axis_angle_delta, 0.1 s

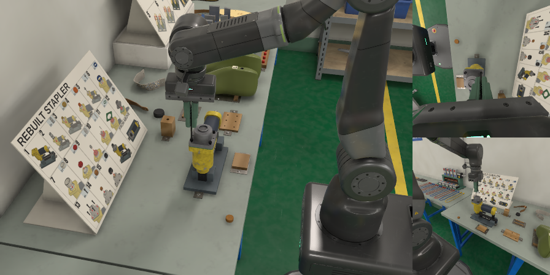R 470 -35 1020, 0 0 -100, 99 11 0, 3. Base. Camera 261 821 1673, 15 -77 -62, -98 -20 1

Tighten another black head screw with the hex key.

position: 0.0 0.0 0.0; rotation: 0.00 0.00 -1.00 27.0; gripper: 0.0
base: 0.0 0.0 0.0
